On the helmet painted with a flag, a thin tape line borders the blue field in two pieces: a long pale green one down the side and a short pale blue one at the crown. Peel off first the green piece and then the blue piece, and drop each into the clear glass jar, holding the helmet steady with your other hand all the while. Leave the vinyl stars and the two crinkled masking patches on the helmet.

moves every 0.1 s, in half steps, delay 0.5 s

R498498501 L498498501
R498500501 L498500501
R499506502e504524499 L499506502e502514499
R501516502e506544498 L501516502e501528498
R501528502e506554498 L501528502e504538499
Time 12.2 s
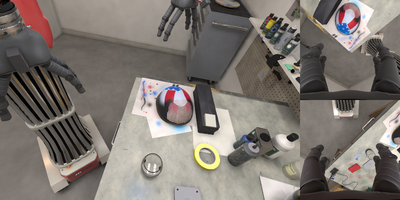C549 R449569307500600500581500559126t518426647i518574647m482574647r482426647e373521280 L535566396500600500419500441126t518574647i518426647m482426647r482574647e497531465

R500534500e505558496 L500534500e503546497
R498540501e505566496 L498540501e501552498
R498550501e505574496 L498550501e502558499
R499556502e505574496 L498556501e500558500
R499558502e505574496 L499558502e501558502
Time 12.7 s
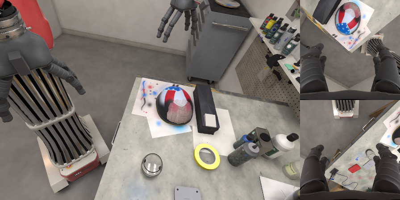C549 R449572307500600500581500559126t518426647i518574647m482574647r482426647e373529280 L535569396500600500419500441126t518574647i518426647m482426647r482574647e497535464

R500550500e505566496 L501550502e500554500
R500546500e505562496 L501544502e501552498
R498542501e505556496 L498542501e501550498
R499544502e505558496 L498542501e501550498
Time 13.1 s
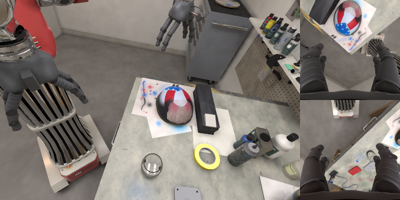C549 R449582306500600500581500559126t518426647i518574647m482574647r482426647e375544279 L535579396500600500419500441126t518574647i518426647m482426647r482574647e498547464

R499544502e505558496 L498544501e501550498
R499544502e505560496 L499546502e501550498
R500544500e505558496 L500544500500500500500e502550499
R500544500e505558496 L500544500e501550498
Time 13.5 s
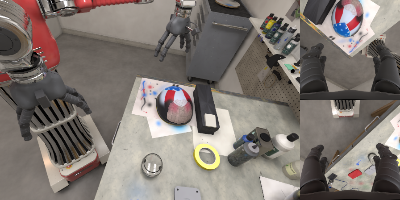C549 R449593306500600500581500559126t518426647i518574647m482574647r482426647e376557278 L535590396500600500419500441126t518574647i518426647m482426647r482574647e498558464

R498544501e507558496 L498544501e502550499
R499544502e507556496 L499542502e502548499
R499542502e507554496 L499540502e502546499
R499540502e507554496 L499540502e502544499
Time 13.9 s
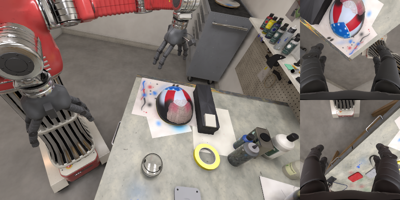C549 R449605306500600500581500559126t518426647i518574647m482574647r482426647e377569277 L535601396500600500419500441126t518574647i518426647m482426647r482574647e498569464

R498542501e507554494 L498542501e502544499
R500540500e507550494 L500540500e502542499
R500536500e507548496 L500536500e502540499
R499532502e507546496 L499534502e502538499
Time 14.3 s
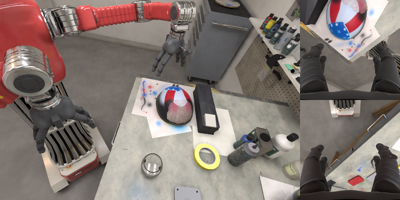C549 R449614306500600500581500559126t518426647i518574647m482574647r482426647e378581276 L535611396500600500419500441126t518574647i518426647m482426647r482574647e498579464

R499532502e507546496 L499532502e500538500
R498530501e507544496 L499532502e500536500
R498530501e507542496 L499530502e500534500
R499528502e507542496 L498528501e500532500
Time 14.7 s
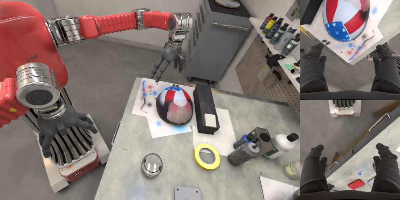C549 R450623306500600500581500559126t518426647i518574647m482574647r482426647e379591275 L535620395500600500419500441126t518574647i518426647m482426647r482574647e499588464

R499528502e509542495 L498528501e500530500
R498524501e509540495 L499522502e500528500
R498514501e510534497 L499514502e500524500
Re508520500
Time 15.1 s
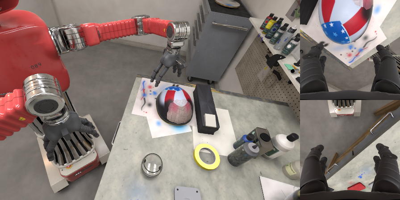C549 R449629306500600500581500559126t518426647i518574647m482574647r482426647e380601274 L535626396500600500419500441126t518574647i518426647m482426647r482574647e499596464

hold
hold
hold
hold
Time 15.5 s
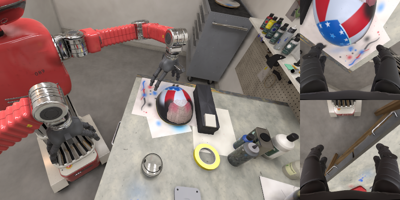C549 R449635306500600500581500559126t518426647i518574647m482574647r482426647e382609273 L535632396500600500419500441126t518574647i518426647m482426647r482574647e499601464

L510498491500508500500
L522494482500518500500
L533492470502528501500
L541494466503532503500
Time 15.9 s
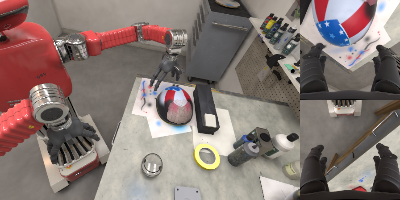C549 R449635307500600500581500559126t518426647i518574647m482574647r482426647e382610273 L535632396500600500419500441126t518574647i518426647m482426647r482574647e499602463

L546496463503534503500
L546498463502534501500
L542504464502534499500
L537508467502530499500
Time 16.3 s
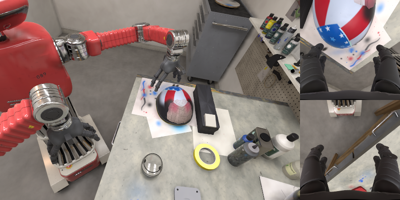C549 R449635307500600500581500559126t518426647i518574647m482574647r482426647e382610273 L538631393500600500414500449126t518574647i518426647m482426647r482574647e502602458

L529514476502522501500
L521516484500516500500
L511510493
R499496502
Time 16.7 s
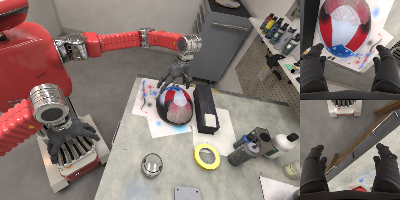C549 R449635306500600500581500559126t518426647i518574647m482574647r482426647e382610273 L547631385498600503404498471126t518574647i518426647m482426647r482574647e508603446

L498496501500500500500
hold
hold
hold
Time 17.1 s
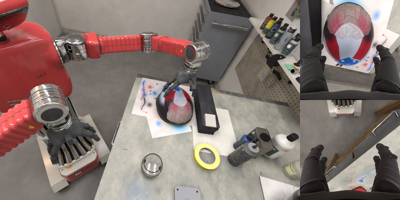C549 R449635306500600500581500559126t518426647i518574647m482574647r482426647e382610273 L553635380497600504401498486126t518574647i518426647m482426647r482574647e510604440

hold
L499496502
L497494503
hold
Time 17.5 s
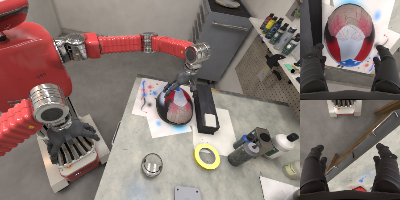C549 R449635306500600500581500559126t518426647i518574647m482574647r482426647e382610273 L553635380497600504401498487126t518574647i518426647m482426647r482574647e510604440

hold
hold
L500514500
L500528500
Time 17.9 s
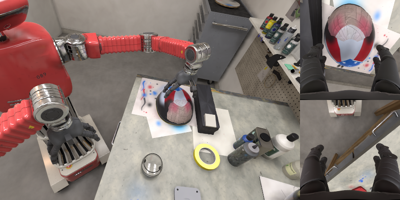C549 R449635307500600500581500559126t518426647i518574647m482574647r482426647e382610273 L553634380497600504401498486126t518574647i518426647m482426647r482574647e510604440

L501530502
L499522502
L493510496
L487500489
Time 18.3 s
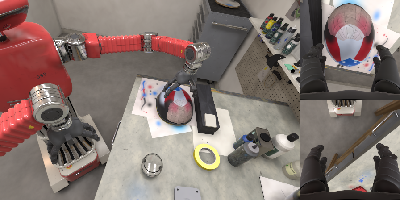C549 R449635307500600500581500559126t518426647i518574647m482574647r482426647e382610273 L553635380497600504401498486126t518574647i518426647m482426647r482574647e510604441

L481498482
L478498481
L481498482i500503501m500503501
L483496484m500504502
